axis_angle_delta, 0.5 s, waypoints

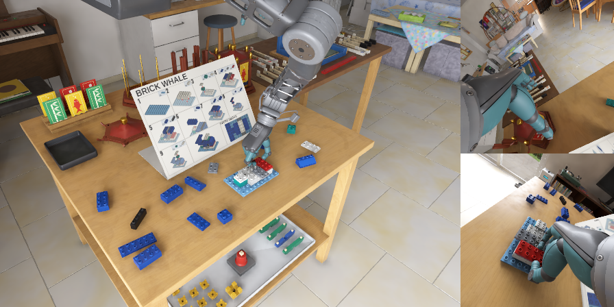R 211 -348 27, 8 -7 -99, -100 4 -8, 18, tips 17 22 107, 17 66 108, 6 45 65, -10 42 58. L 457 -51 377, 0 0 -100, -100 0 0, 96, tips 15 12 123, 21 -106 124, 4 -106 125, -13 -107 122. Base. Camera -417 -931 747, 51 59 -62, 76 -65 0

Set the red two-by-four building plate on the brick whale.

right position: 0.0 0.0 0.6; rotation: -0.01 -0.89 -0.46 0.1; gripper: 2.5; thumb: 0.0 -0.4 0.0; index: -0.1 1.0 -0.1; middle: 0.0 -0.1 0.8; ring: 0.0 -0.2 0.7
left position: 0.0 0.0 0.0
base: -0.1 0.0 0.0
